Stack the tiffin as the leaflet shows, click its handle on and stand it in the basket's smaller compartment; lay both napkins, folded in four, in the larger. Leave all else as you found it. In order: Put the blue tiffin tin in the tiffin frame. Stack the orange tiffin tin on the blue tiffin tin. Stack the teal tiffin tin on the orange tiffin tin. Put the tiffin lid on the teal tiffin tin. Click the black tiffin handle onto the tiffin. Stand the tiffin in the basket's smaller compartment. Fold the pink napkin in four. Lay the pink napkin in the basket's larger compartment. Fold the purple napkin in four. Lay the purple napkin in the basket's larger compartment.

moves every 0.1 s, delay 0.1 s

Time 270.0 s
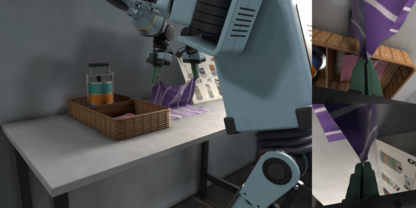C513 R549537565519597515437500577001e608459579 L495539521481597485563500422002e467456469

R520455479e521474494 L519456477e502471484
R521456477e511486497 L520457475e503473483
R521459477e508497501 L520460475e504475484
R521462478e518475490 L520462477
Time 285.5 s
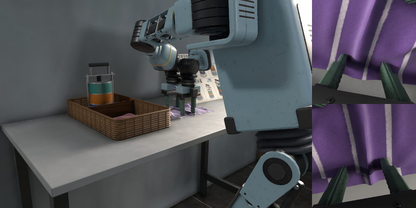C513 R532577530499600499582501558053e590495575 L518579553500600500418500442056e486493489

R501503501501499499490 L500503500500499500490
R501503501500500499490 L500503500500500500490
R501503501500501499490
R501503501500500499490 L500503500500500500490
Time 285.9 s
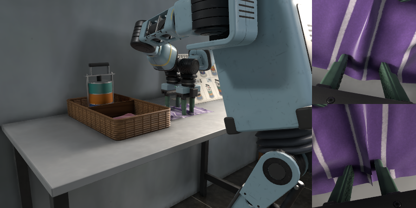C513 R532577530499600500582501558034e589495575 L518579553500600501418500443047e486493489

R501503501501500499490 L500504500499499500490
R501503501501500499490 L500504500499500500490
R501503501500500499490 L500504499500501500490
R501504500500500499491 L499504499500500500490
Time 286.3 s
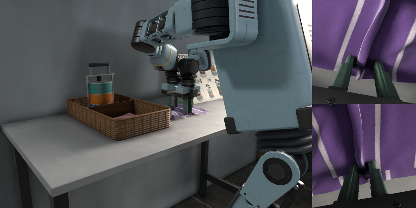C513 R532577530499600500582500558015e589495575 L518579553500600500418500443028e486493490

R501504500500500499493 L499504499500499500490
L500504500500499500490
L500504500500499500491
L500504500499500500492
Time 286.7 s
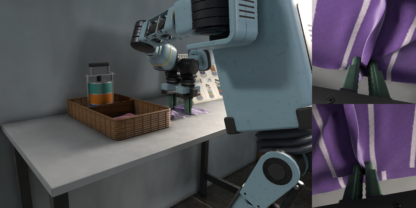C513 R532577530500600501582500558007e589495575 L518579553500600501419500442009e486493489

R501504500499500500495
L499504499500500500500
L499504499500499500495
hold
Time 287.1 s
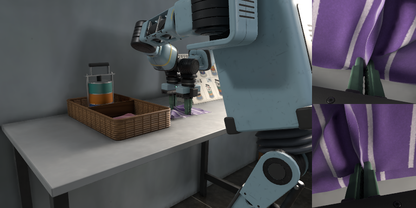C513 R532577530499600500582501558002e589495575 L518579553500600501419500442003e486493489

hold
R501499500 L499499499500501500500
R501494500500501499500 L499494499500502500500
R499484500500503499500 L500484500500503500500
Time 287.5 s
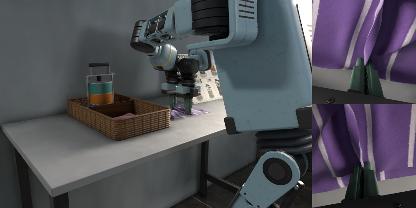C513 R533576530500600500582500558002e590495575 L518578553500600500418500443003e486493489

R499476500500503500500 L500475500499503500500
R500469500500503500500 L500469499499503500500
R500464500 L500465499e494477498
R500460499500499499500e501475503 L499460498500499500500e493473497
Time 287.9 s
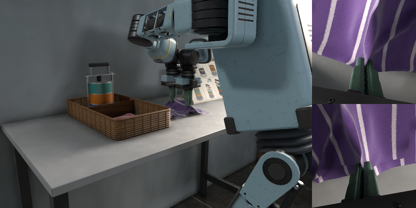C513 R532565530500600500584500554002e590490576 L518567553500600500416500446003e484488489

R500459498500496499500e501473502 L497458495500496500500e491474494
R500458497500491499500e501475501 L495459491500491500500e488474490
R500459496499487499500e501477500 L492460487499487500500e486474487
R500462495499484500500e501478499 L490461484499484500500e485475485
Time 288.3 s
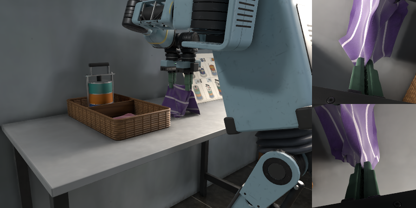C513 R533545529501600500577500564002e591477577 L515547549500600500423500436003e478473485

R499463494500482500500 L489462482500482500500e484475482
R498466491500480499500 L488466477500480500500e483476479
R497470489500479499500 L486470473499479500500e482477475
R494474487499478500500 L484474469499478500500e481479472
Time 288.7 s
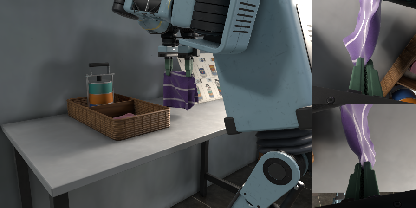C513 R532531526501600500558499581002e591470576 L511533542499600500441500419003e472465478

R492477485499478500500 L485477466500478499500e480482469
R492479484500478499500 L485480464500477499500e480482465
R491480483500477499500 L485480464500477500500e484483467
R490484483500477500500 L485484463499477500500
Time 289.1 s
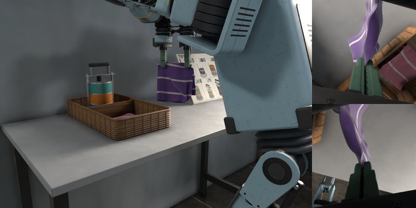C513 R529521520501600500528500596002e586465573 L504523527500600501471501404003e463456465

R489489483499477500500 L487488462499477500500
R488492483499477500500 L487492462499477500500
R486494482500477500500 L488495461500477500500e489491463
R487496483500478500500 L489496462500478500500
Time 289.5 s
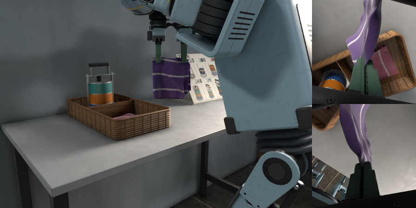C513 R523516512500600500490500599002e577463567 L497518509500600500510500400003e455451445

R488497484500480500500 L490495466500480500500
R491497488500485500500 L493497475499485500500
R494498493500490500500 L495499484499490500500
R497499498500495500500 L498500492499495500500
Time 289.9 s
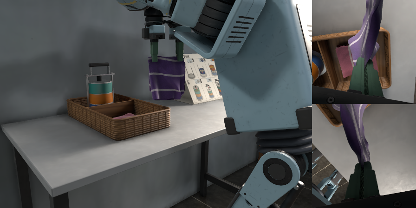C513 R519515506500600500467500594002e571464563 L494517498500600500532500405003e452450434

hold
hold
hold
hold
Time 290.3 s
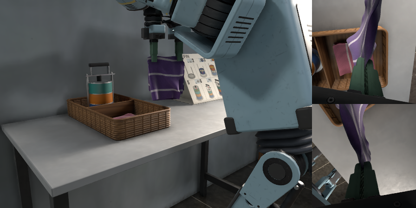C513 R519515506500600500466500594002e571464562 L494517497500600499534499406003e452450433

hold
hold
hold
hold
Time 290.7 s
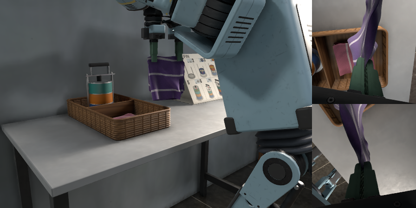C513 R519515506500600500466500594002e571464562 L494517497500600499534499406003e452450433

hold
hold
hold
hold
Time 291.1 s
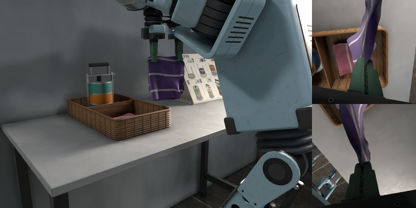C513 R519515506500600500466500594002e571464562 L494517497500600499534499406003e452450433

hold
hold
B498502507
B494506522
R500500498 B488511540
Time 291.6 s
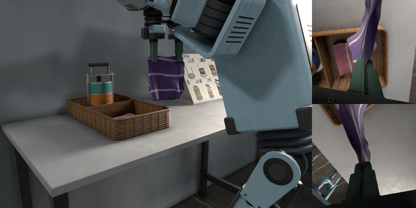C513 R519515506500600500465500594002e570464562 L493517496500600499534499406003e452450432

L499499497 B483515554
B481518562
B480518565
B481517562
